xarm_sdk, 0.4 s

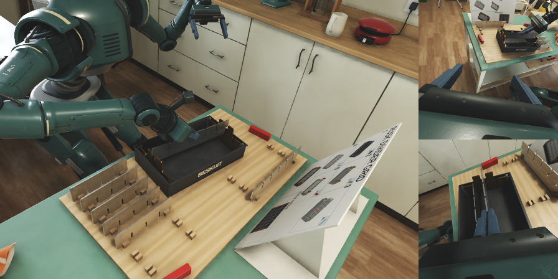R 438 -215 111, 46 59 -66, 79 -61 0, 3. L 377 256 228, 46 -69 -56, -83 -55 0, 110. Base. Camera 556 -855 633, -9 77 -63, 97 21 12
right.set_servo_cartesian([437.9, -214.6, 110.5, -179.9, -48.6, 52.3])
right.set_gripper_position(21)
left.set_servo_cartesian([376.9, 255.6, 228.2, 180.0, -55.7, -56.4])
left.set_gripper_position(850)
base.move(0.0, 0.0, 0.0)

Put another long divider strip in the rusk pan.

right.set_servo_cartesian([437.9, -214.4, 100.3, -180.0, -48.6, 52.3])
right.set_gripper_position(0)
left.set_servo_cartesian([376.8, 255.8, 228.3, 180.0, -55.7, -56.4])
base.move(-0.1, 0.0, 0.0)
